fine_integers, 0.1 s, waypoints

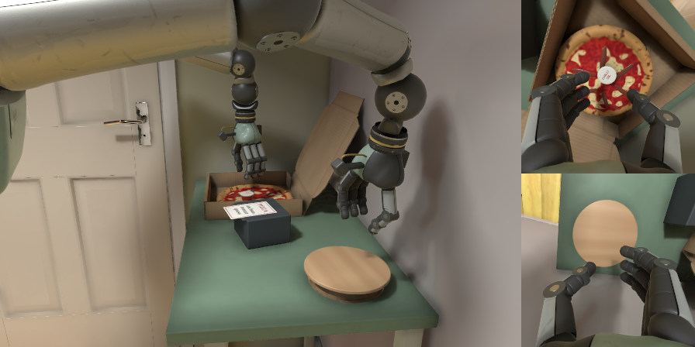R 678 -202 148, -1 23 -97, -2 97 23, 36, tips 0 -28 145, 23 26 146, 0 26 146, -23 26 146. L 653 295 106, 1 -1 -100, -17 99 -1, 56, tips 0 38 145, 23 -36 146, 0 -36 147, -23 -36 147. Base. Camera 223 -703 440, 41 86 -30, 90 -43 0
67777,-20179,14809,374,-31181,-3622,3602,0,-2772,14500,2303,2600,14639,0,2601,14639,-2303,2601,14639,65337,29492,10574,-2643,31250,-92,5631,0,3781,14462,2303,-3567,14639,0,-3620,14652,-2303,-3557,14667,0,0,0

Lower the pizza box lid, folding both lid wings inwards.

67660,-20529,14811,369,-31178,-3645,3580,0,-2773,14454,2303,2632,14647,0,2632,14647,-2303,2632,14646,65238,29154,10735,-2530,31280,-82,5631,0,3798,14454,2303,-3605,14643,0,-3593,14653,-2303,-3596,14671,576,1694,-19
